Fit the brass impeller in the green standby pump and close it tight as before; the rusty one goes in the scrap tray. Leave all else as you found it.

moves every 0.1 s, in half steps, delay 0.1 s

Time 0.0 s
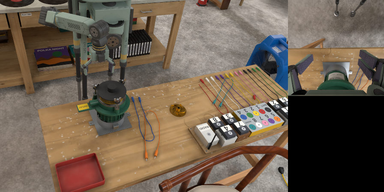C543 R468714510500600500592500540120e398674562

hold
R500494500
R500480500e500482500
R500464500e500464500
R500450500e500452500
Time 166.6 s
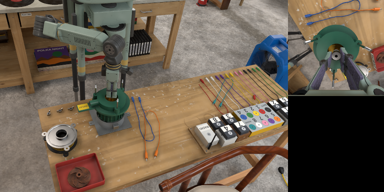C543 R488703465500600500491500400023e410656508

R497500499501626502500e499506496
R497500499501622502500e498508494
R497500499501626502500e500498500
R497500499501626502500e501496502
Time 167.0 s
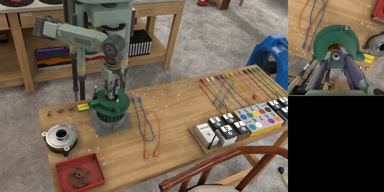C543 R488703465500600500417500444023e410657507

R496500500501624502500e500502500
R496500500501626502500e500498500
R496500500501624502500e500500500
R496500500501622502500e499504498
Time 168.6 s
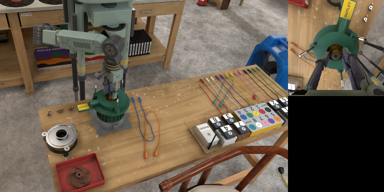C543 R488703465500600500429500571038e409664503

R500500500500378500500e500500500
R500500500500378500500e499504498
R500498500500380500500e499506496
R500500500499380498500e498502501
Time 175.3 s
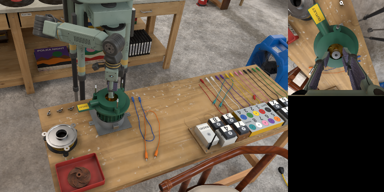C543 R488699465500600500506500600038e410656508

R491422493500492500534e512494487
R460444468501482502500e501496502
R427476442501472502500e487510511
R406506427500466500500e480528510
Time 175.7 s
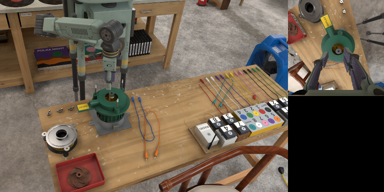C543 R483686461500600500497500600048e411654507

R400522423500464500500e479522517
R397530420500462500500e483522511
R399532421498464501500e489512511
R402546424498464501500e490516506
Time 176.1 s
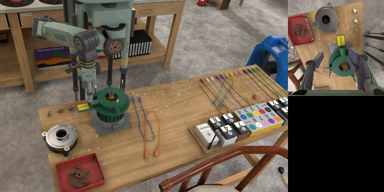C543 R463690445501600501472500596072e407658509

R409560430499464503500
R419578439499464503500e489536494
R433594447498462501500e489532498
R448610458496462501500e485540501
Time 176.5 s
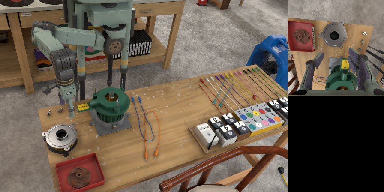C543 R444705430501600501446499584072e405665508

R463618471496464501500
R479610484498470501500
R491586493498476501500
R497550499
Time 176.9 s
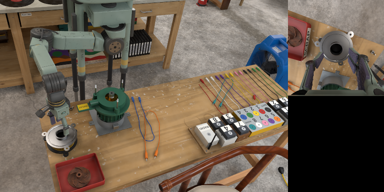C543 R438726426500600500429500570072e402675508

hold
R500502500500500500500
hold
hold
hold
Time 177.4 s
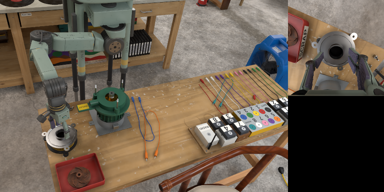C543 R438729426500600500427500569072e402677508

hold
R500510500
R500520500
R500524500
R500522500500500500472
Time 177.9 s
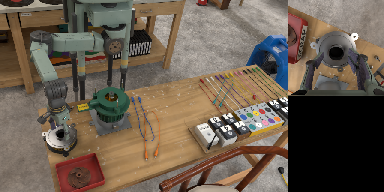C543 R438731426500600500427500569072e402678508

R500514500
R500506500
hold
hold
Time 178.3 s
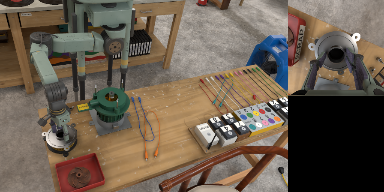C543 R438734426500600500427500569053e402679508

hold
hold
hold
R500480500
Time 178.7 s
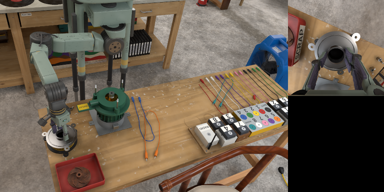C543 R438734426500600500427500569053e402679508

R500454500
R501418502500502500500
R503394503
R512382510500502500500
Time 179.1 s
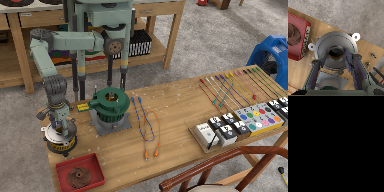C543 R439719426500600500428500569052e403672508

R524380519500504500500
R539388530
R552396540501502502500
R567416552501502502500e514456510
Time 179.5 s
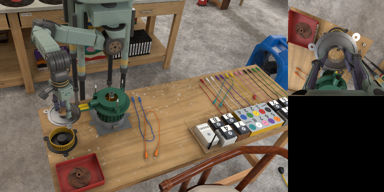C543 R446696432500600500429500571052e407659510

R579432560500504500500e510474505
R588448569e507490497
R592464572502504499500e508494493
R597478574e510498486
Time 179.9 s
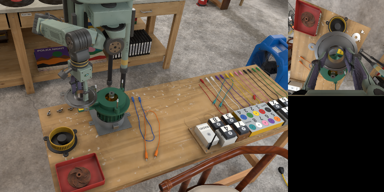C543 R461685444499600499431500572052e408656510

R597486574e513496482
R599494576501502497500e515496477
R594502571501504497500e518500469
R567520553e512510474
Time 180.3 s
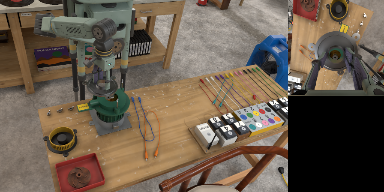C543 R483683461499600499433500574052e412654506

R542536531502502499500e504514483
R518530513
hold
hold
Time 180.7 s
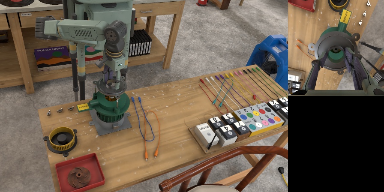C543 R488688465500600500434500575052e412656504

hold
R500512500
R501524502
R501538502
R500544500
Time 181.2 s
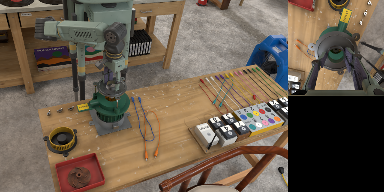C543 R488691465499600500433500575052e411658504

R500552500
R500552500
R500544500
R500530500
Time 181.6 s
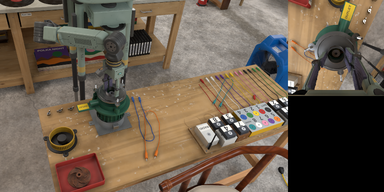C543 R488702465499600500434500575052e409662503

R500514500
R500504500
hold
hold
R500500500500500500519
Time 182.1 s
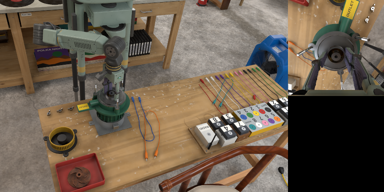C543 R488705465500600500433500575052e409663503

hold
hold
hold
hold
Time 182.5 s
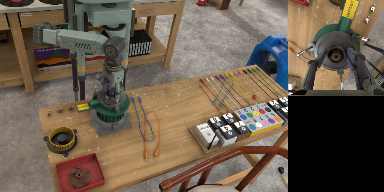C543 R488705465500600500433500575068e409663503

hold
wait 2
R500472500
R500442500
R500422500e513470499
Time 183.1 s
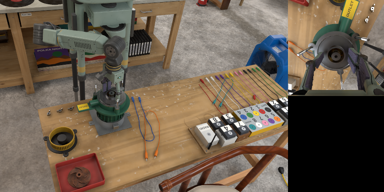C543 R488701465500600500434500575072e410660504

R494422496500500500540
R472438477502500499540
R444460455502498499540
R420492436500496500540e482502526
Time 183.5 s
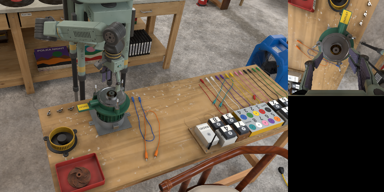C543 R486688463500600500433500575078e411657504

R406518429500496500534e479506529
R404530428
R403534426498498501500e486514514
R406542427498496501500e489506515
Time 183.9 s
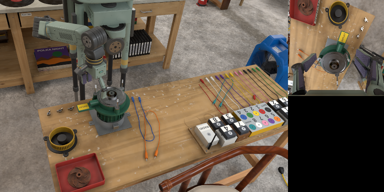C543 R466690448501600501432500573115e407660509

R408550428
R417566435498496501500
R423584439
R438598451499496503500
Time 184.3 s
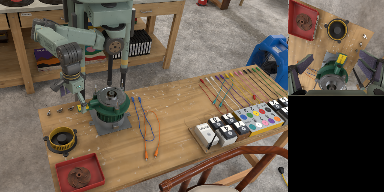C543 R448701434501600501430500571119e405666509

R452606463
R467616474498496501500
R478620483
R493604492498498501500
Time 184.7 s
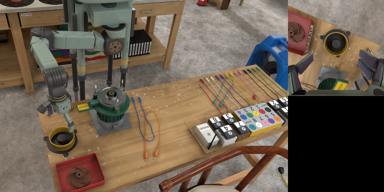C543 R439723426501600501428500569120e402677508

R499582498
R500546500
R500516500498500501500
hold
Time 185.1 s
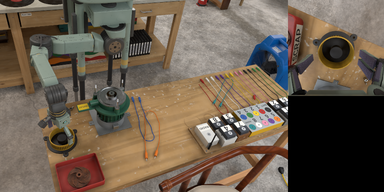C543 R438737426500600501428500569120e401682508

hold
hold
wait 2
R500514500
R500526500
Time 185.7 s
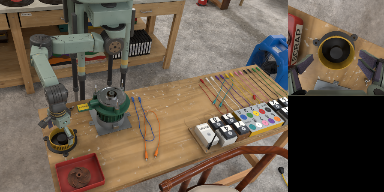C543 R438738426500600500427500569120e401683508

R500532500
R500530500500500500485
R501520502
hold
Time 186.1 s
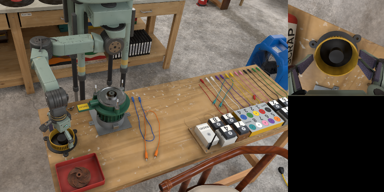C543 R438744426500600500427500569117e401685508

hold
R500500500
hold
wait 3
R500478500
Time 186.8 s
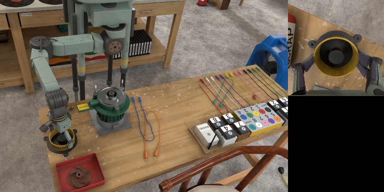C543 R438744426500600500427500569106e401685508

R500450500
R500420500
R502402499500498500500e507460497
R508382505
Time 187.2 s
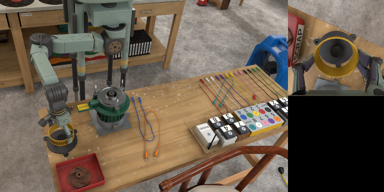C543 R438729426500600500427500569106e402679508

R516376513500496500500
R531378525
R545382534502496499500
R563396549502496499500
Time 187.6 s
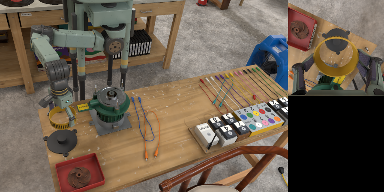C543 R444704431500600500426500567106e404666509

R576412559502496499500
R588434567
R594450573502496499500
R600464577e514478497
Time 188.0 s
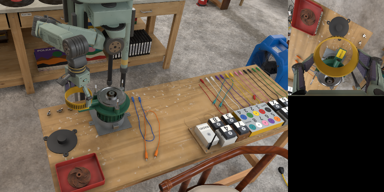C543 R461689444500600500424500565106e407656511

R603472580502496499500e515486488
R603482580502496499500e517496476
R600490577e519500467
R576514559501498497500e514512469
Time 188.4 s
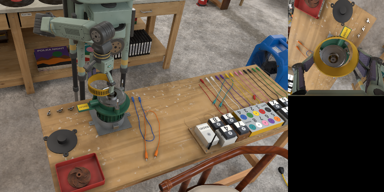C543 R480685458499600500423500563106e410654509

R545532534501498497500e505516479
R522530517
hold
hold
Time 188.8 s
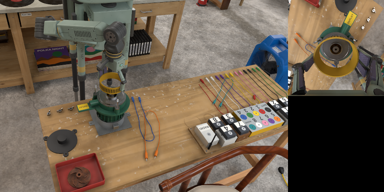C543 R488689465500600500422500562106e412656504

hold
R502512499
R502524499
R502536499
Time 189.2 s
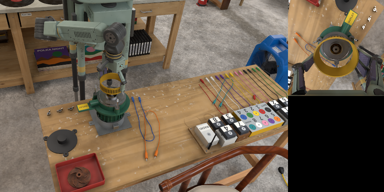C543 R488692465500600500422500562106e411657504

R499544498
R500548500
R500550500
R500542500
